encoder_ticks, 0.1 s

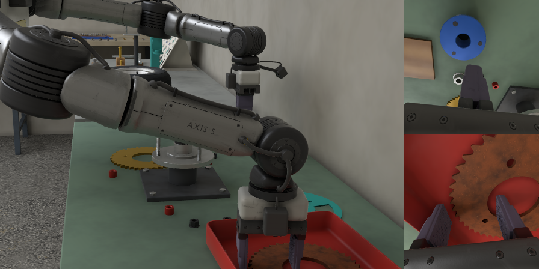R joints 70 56 -88 64 86 -73 101, 574 -512 27, 0 0 -100, 100 -4 0, 66. L joints 79 22 -88 73 82 -84 58, 620 107 111, 1 -2 -100, 11 -99 3, 0. Torso joints 372. Base. Camera 419 -1238 418, 7 96 -27, 100 -6 3
2848,2681,1048,2772,3028,1223,3195,66,2952,2298,1046,2882,2979,1093,2704,0,372,0,0,2048

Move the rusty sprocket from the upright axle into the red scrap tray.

2878,2702,1058,2813,3024,1182,3210,66,2942,2351,1036,3009,2967,1096,2715,0,373,0,0,2048
